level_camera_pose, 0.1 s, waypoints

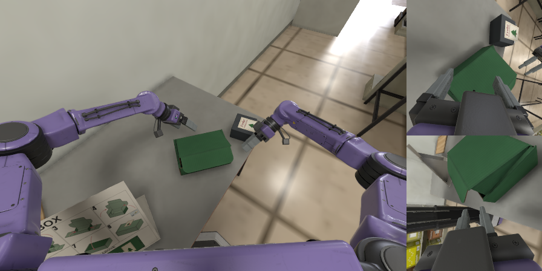R 182 607 375, -69 61 -39, 13 64 76, 26. L -78 580 466, 56 81 15, 77 -44 -47, 94. Base. Head -3 54. Camera 748, 0 81 58, 100 0 0
R546652344431561461513564576026 L481645367556581515577456453094 B500500500 E500500

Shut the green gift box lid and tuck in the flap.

R543654340415528456501585552026 L493653373560578517576450459094 E501500
